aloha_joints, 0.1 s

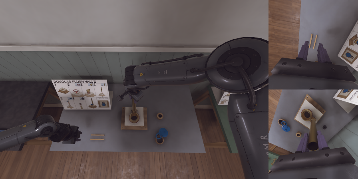R joints 110 -3 -134 88 -46 22 -135, 489 0 332, 0 0 -100, 69 72 0, 29. L joints 70 73 -113 119 -54 -24 39, 288 363 188, 0 0 -100, 100 0 0, 32. Torso joints 785. Base. Head 0 62. Camera 224 0 959, 47 0 -88, 0 -100 0
[1.216, 1.273, -1.965, 2.070, -0.945, -0.421, 0.678, 0.34, 1.926, -0.049, -2.331, 1.538, -0.801, 0.378, -2.350, 0.31, 0.785, 0.000, 0.000, 0.000, -0.002, 1.083]

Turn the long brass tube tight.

[1.216, 1.272, -1.965, 2.069, -0.944, -0.422, 0.677, 0.34, 1.870, -0.007, -2.244, 1.519, -0.908, 0.331, -2.195, 0.00, 0.786, 0.000, 0.000, 0.000, -0.001, 1.083]
